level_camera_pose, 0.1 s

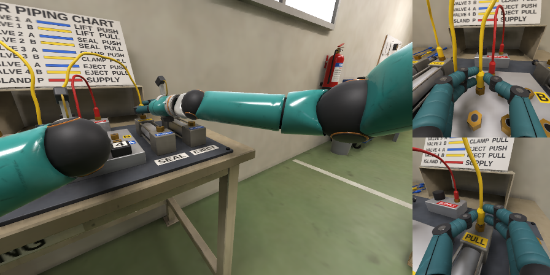R -212 93 555, -79 13 60, 59 -9 80, 7, tips 0 -13 145, 12 10 146, -12 11 147. L -314 114 363, -66 14 74, 75 7 66, 7, tips 0 11 144, 12 -12 146, -12 -14 146. Base. Head -25 20. Camera 193, 0 34 94, 100 0 0
R447523389421513560559491580007t500500500i500500500m500500500 L421529341434514574575507566007t500500500i500500500m500500500 B500500500 E500500

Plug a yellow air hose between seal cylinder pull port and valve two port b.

R447527389422516560560491580000t500528484i500479489m500475487 L421532341435521573576507565000t500475485i500521489m500522490
